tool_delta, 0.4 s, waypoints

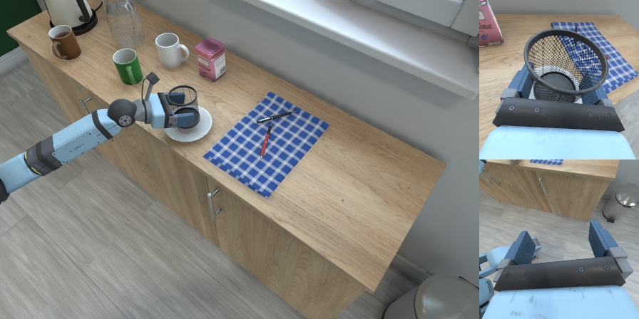R -120 525 -70, 24 56 79, 96 -2 -27, 94. L -174 743 694, 89 29 35, 37 -4 -93, 79. Camera 1557, -1 82 57, 100 2 0

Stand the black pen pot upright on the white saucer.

R500500500 L490499501500503504492
